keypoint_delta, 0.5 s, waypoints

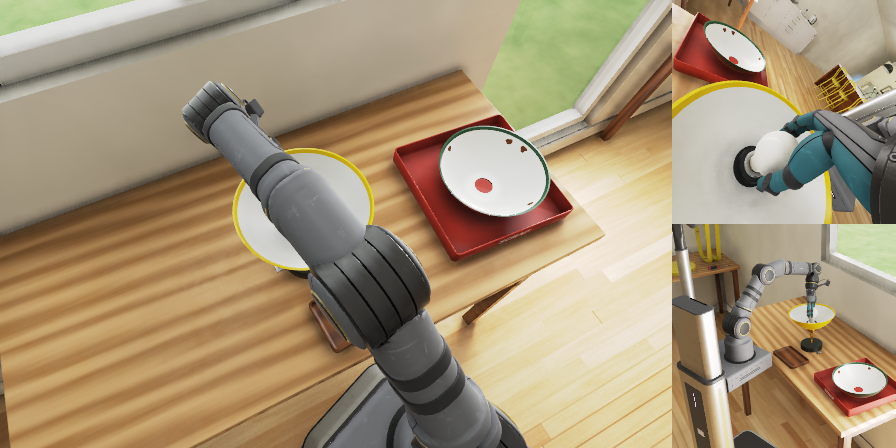R -43 593 351, 0 100 0, 95 0 -31, 60, tips 12 2 105, 21 75 106, 6 76 105. Base. Camera 797, 1 88 47, 100 -1 0

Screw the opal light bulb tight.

R501499500514500412484500588t501497500i500504500m499504500 B500500500
